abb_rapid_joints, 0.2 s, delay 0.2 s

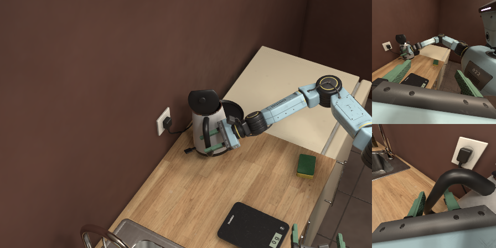R joints 104 90 -115 100 -146 18 37, 534 -560 145, 93 -9 -37, 4 -94 33, 44. L joints 76 23 -29 88 -52 88 -44, 397 44 416, -37 -89 -25, -90 41 -16, 110. Torso joints 301. Camera 864 627 1619, -14 -66 -74, -97 25 -4
T_ROB_R: MoveAbsJ [103.7,90.1,-115.4,99.8,-145.8,17.8,37.1], vmax, fine, tool0;
T_ROB_R: g_MoveTo 43.9;
T_ROB_L: MoveAbsJ [75.9,22.7,-29.3,88.0,-51.6,87.9,-43.7], vmax, fine, tool0;
T_ROB_L: g_MoveTo 110.0;
Set_torso [301.4];

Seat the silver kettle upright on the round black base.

T_ROB_R: MoveAbsJ [102.5,84.5,-113.7,102.3,-155.3,27.2,42.9], vmax, fine, tool0;
T_ROB_R: g_MoveTo 35.1;
T_ROB_L: MoveAbsJ [75.7,22.9,-29.2,88.3,-51.5,87.9,-43.6], vmax, fine, tool0;
